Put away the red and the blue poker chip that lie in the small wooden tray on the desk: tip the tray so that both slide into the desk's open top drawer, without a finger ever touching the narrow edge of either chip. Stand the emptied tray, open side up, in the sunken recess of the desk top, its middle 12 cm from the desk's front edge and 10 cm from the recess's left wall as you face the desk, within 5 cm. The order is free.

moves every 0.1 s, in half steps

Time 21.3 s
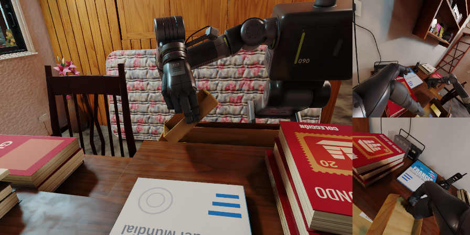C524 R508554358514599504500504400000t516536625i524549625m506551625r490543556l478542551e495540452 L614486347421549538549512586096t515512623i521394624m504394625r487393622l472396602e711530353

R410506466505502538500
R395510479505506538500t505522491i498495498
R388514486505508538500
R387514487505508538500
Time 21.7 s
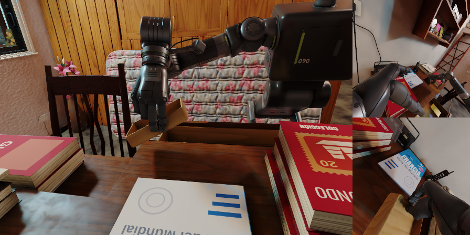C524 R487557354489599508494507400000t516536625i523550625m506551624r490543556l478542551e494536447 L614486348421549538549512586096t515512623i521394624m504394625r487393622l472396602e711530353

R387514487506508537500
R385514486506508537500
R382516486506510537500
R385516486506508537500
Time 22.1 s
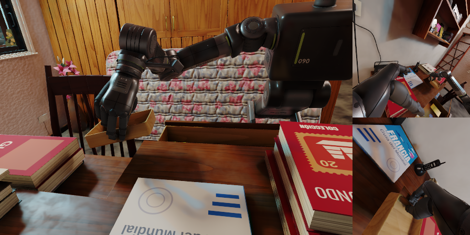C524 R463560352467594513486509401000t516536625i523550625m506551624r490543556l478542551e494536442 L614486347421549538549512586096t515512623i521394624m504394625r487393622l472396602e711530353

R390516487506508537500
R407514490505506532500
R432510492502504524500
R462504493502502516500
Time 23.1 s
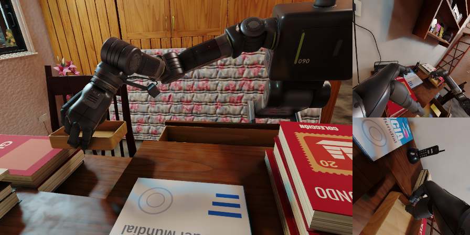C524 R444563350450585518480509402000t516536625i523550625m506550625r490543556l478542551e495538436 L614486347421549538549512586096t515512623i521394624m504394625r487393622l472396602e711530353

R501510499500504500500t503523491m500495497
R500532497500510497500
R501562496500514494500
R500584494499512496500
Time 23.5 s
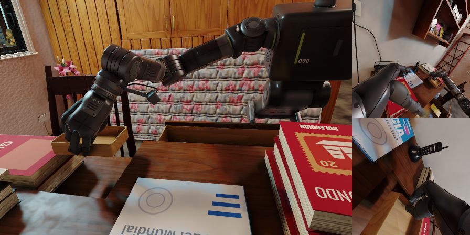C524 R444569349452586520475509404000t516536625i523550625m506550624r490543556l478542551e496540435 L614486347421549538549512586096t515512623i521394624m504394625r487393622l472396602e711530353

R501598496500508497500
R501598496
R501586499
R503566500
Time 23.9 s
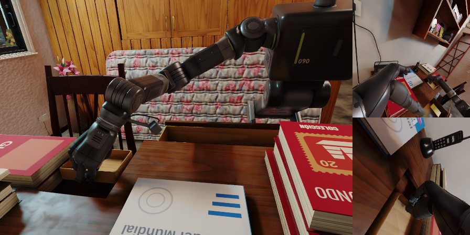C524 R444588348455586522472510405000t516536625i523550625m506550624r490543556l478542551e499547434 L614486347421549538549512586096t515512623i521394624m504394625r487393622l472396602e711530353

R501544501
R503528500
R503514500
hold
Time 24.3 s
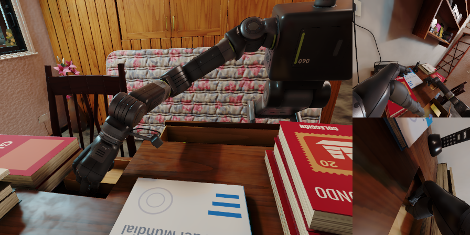C524 R444595348454586522472509404000t516536625i523550625m507551624r490543556l478542551e501549433 L614486347421549538549512586096t515512623i521394624m504394625r487393622l472396602e711530353

Rt502523491i499495498
hold
R501496501
Rt502517494i499496499m499496498
Rt500506499i500499500m500499500
R501496501t500499500i500501500m500501500
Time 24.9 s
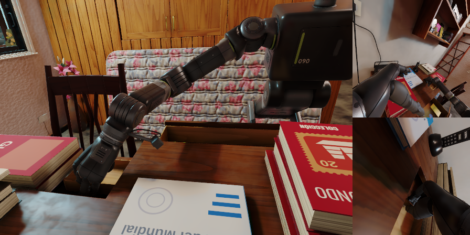C524 R444595348454586522472509404000t515536625i524551626m506551625r490543556l478542551e501549433 L614486347421549538549512586096t515512623i521394624m504394625r487393622l472396602e711530353

Rt500499500
Rt500499499i500502500m500502499
Rt500499499i501506502m500503500
Rt500496499i501510501m500507500r500499501l500499501
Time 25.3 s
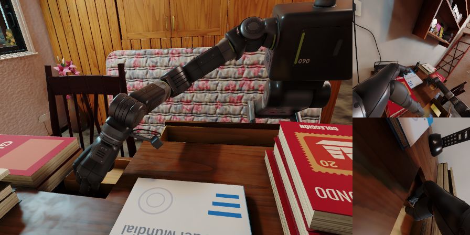C524 R444595348454586522472509404004t515533625i524551626m506553624r490543556l478542551e501549433 L614486347421549538549512586096t515512623i521394624m504394625r487393622l472396602e711530353

Rt500491500i500513499m500511501r500500503l500500503
Rt500494500i500514500r500499504l500499504
Rt500499500i500507500r500497505l501498506
Rt500503500i500502500r500497504l501498504
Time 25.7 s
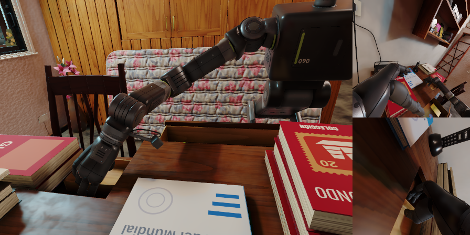C524 R444595348454586522472510404023t515526624i524566626m506564625r490541561l478541556e501549433 L614486347421549538549512586096t515512623i521394624m504394625r487393622l472396602e711530353

Rm500501500r500498504l500500502
R503494503r500500502l500500502
R504484501r500500502
R504466501
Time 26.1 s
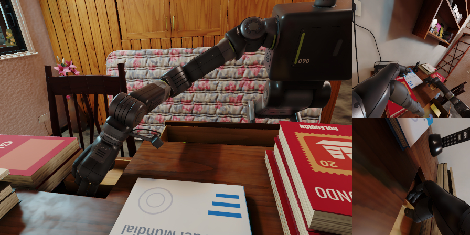C524 R444595348454586522472510404021t515529624i524565626m506565625r490539564l478540559e501549433 L614486347421549538549512586096t515512623i521394624m504394625r487393622l472396602e711530353

R510442504r500501501l501499501
R519420510r500501501
R533404521
R544398532
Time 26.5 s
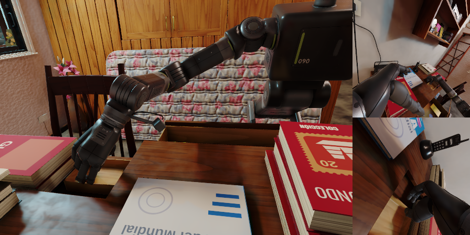C524 R447582350454586522472509404021t515529624i524565626m506565625r490540566l479539560e498545436 L614486347421549538549512586096t515512623i521394624m504394625r487393622l472396602e711530353

R554398539e476454544
R556402540
R546420533
R533444524
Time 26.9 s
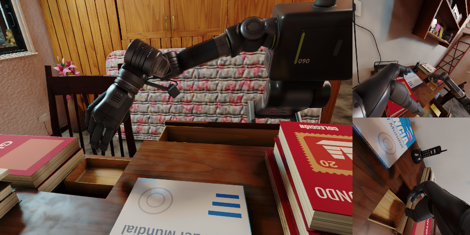C524 R457564357454586521472509404021t515529624i524565626m506565625r490540566l479539560e494536445 L614486348421549538549512586096t515512623i521394624m504394625r487393622l472396602e711530353

R519470513
hold
hold
hold
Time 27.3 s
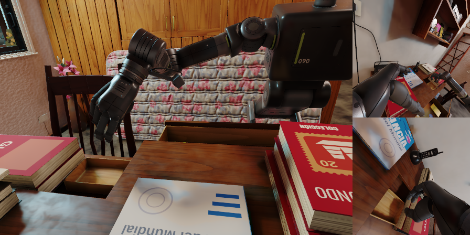C524 R459560358454586522472509404021t515529624i524565626m506565625r490540566l479539560e494535446 L614486347421549538549512586096t515512623i521394624m504394625r487393622l472396602e711530353

R501496501
hold
hold
hold
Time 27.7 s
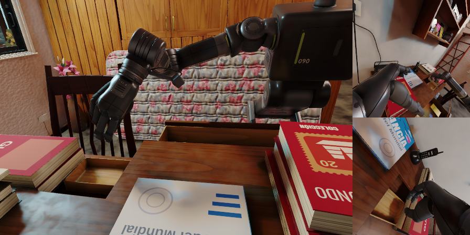C524 R459560358454586522472510404021t515529624i524565626m506565625r490540566l479539560e494535446 L614486347421549538549512586096t515512623i521394624m504394625r487393622l472396602e711530353

hold
hold
hold
hold
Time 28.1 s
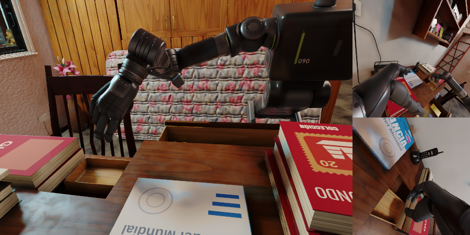C524 R459560358454586522472510404021t515529624i524565626m506565625r490540566l479539560e494535446 L614486347421549538549512586096t515512623i521394624m504394625r487393622l472396602e711530353

done
